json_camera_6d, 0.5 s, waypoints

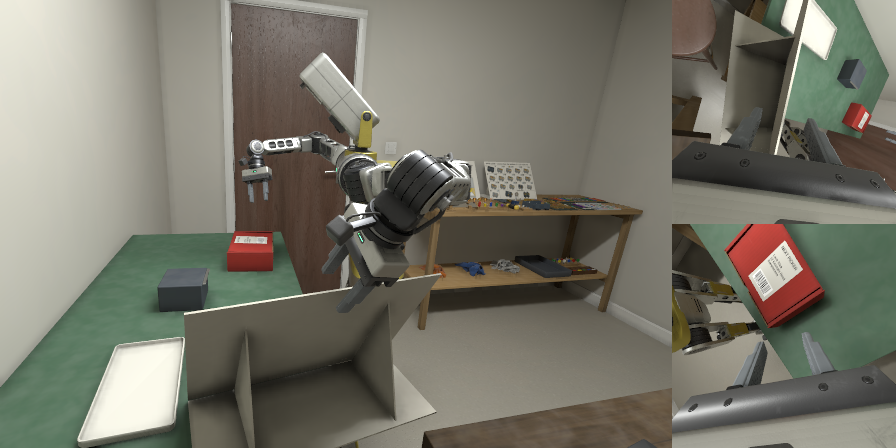R -311 -102 1466, 9 99 -14, -97 12 20, 50. L 3 94 553, -47 69 55, -33 -72 62, 60. Base. Camera 517, 6 -96 -28
{"right": {"position": [-0.311, -0.102, 1.466], "rotation": [-0.213, -0.114, -0.970, -0.972, 0.121, 0.199], "gripper": 0.050}, "left": {"position": [0.003, 0.094, 0.553], "rotation": [-0.821, -0.108, -0.560, -0.326, -0.718, 0.616], "gripper": 0.060}, "base": [0.000, 0.000, 0.000]}

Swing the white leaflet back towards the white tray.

{"right": {"position": [-0.311, -0.102, 1.466], "rotation": [-0.213, -0.114, -0.970, -0.972, 0.121, 0.199], "gripper": 0.050}, "left": {"position": [-0.012, 0.117, 0.573], "rotation": [-0.821, -0.108, -0.561, -0.326, -0.718, 0.615], "gripper": 0.036}, "base": [0.000, 0.000, 0.000]}
